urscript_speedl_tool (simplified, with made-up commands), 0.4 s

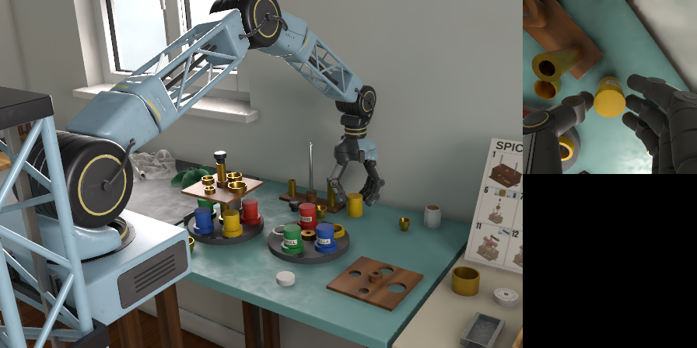R 229 654 1483, 0 100 0, 99 0 14, 42, tips 0 -34 176, 30 31 178, 0 31 178, -30 31 178. Camera 713, -2 36 93, 100 5 0

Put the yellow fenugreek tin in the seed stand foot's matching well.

speedl(in_tool([-0.006, -0.003, -0.015, 0.00, 0.00, -0.12]), a=5)
rq_move(215)
set_thumb([0.000, 0.047, -0.017])
set_index([0.000, -0.023, -0.006])
set_middle([0.000, -0.024, -0.008])
set_ring([0.000, -0.024, -0.006])
